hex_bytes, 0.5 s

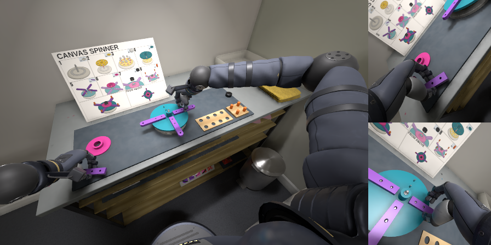R -7 424 492, 0 100 0, -46 0 89, 30, tips 15 24 124, 24 69 125, 6 69 125, -10 41 64, -22 40 57. L -327 470 201, 0 100 0, 8 0 -100, 18, tips 15 -31 124, 24 -64 125, 6 -64 125, -10 -40 61, -21 -39 55. Base. Camera 1357, 0 74 68, 100 0 0

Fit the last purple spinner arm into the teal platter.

34C8857427F680E84C8058007C080080084080080084D8008017F081280A8038198F06E43EC7ED802B76F748008008008008008008008008008027F67DA7F67F57DE800800800
